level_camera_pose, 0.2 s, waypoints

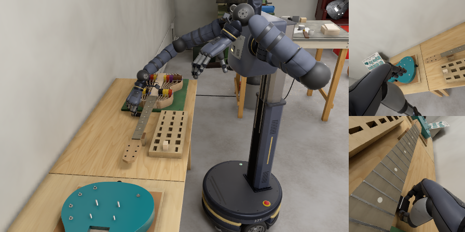R -263 862 1470, -25 96 7, -24 1 -97, 15, tips 15 25 124, 15 68 125, 6 43 68, -10 40 61, -21 39 55. L 117 414 987, 0 100 0, 97 0 23, 96, tips 15 12 123, 21 -106 124, 4 -106 125, -13 -107 122, -28 -104 102. Base. Camera 877, -2 52 85, 100 3 0
R434716617475596507476501403015t500500500i500500500m500500500r500500500l500500500 L529603497500600500597500523096t500500500i500500500m500500500r500500500l500500500 B500500500

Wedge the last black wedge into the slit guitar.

R434715617476596511461501408000t501506499i501493499m500500498r500501497l500500498
